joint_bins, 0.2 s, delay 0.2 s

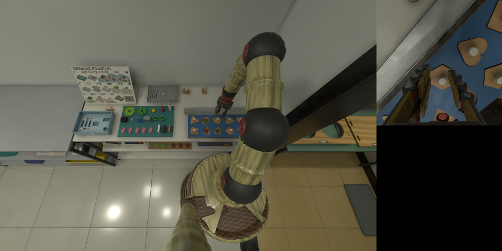R joints 17 33 36 94 0 17 37, 523 -146 899, 1 0 -100, -80 -59 -1, 33. Torso joints 397. Base. Camera 35 181 1866, 41 -7 -91, -17 -99 0

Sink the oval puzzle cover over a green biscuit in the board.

134 148 116 101 129 146 122 63 128 128 128 128
